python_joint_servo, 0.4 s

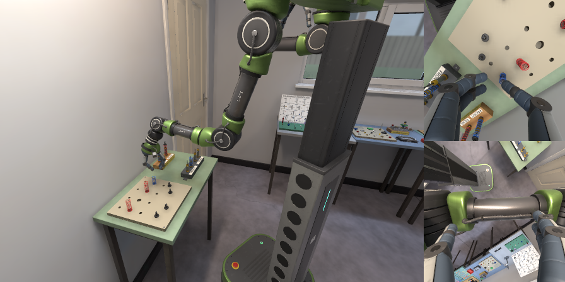R joints 3 81 130 2 110 -1, 250 -231 1642, 0 0 -100, 100 0 0, 126, tips 0 -75 146, 12 74 147, -12 74 147. L joints 25 9 85 -26 -72 -128, 492 449 963, -3 -11 -99, 27 95 -12, 25, tips 0 21 146, 12 -20 146, -12 -21 147. Torso joints 833. Base. Camera -365 775 1537, 70 -57 -43, -63 -78 2
right.servo_j([0.047, 1.408, 2.263, 0.031, 1.915, -0.026])
right.gripper.move(0.126)
right.move_thumb(0.000, -0.075, 0.146)
right.move_index(0.012, 0.074, 0.147)
right.move_middle(-0.012, 0.074, 0.147)
left.servo_j([0.437, 0.151, 1.486, -0.447, -1.258, -2.229])
left.gripper.move(0.025)
left.move_thumb(0.000, 0.021, 0.146)
left.move_index(0.012, -0.020, 0.146)
left.move_middle(-0.012, -0.021, 0.147)
torso.move(0.833)
base.move(0.000, 0.000, 0.000)

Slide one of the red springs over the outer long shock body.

right.servo_j([0.048, 1.408, 2.264, 0.033, 1.914, -0.026])
left.servo_j([0.568, 0.241, 1.267, -0.435, -1.091, -2.265])
left.move_index(0.012, -0.021, 0.146)
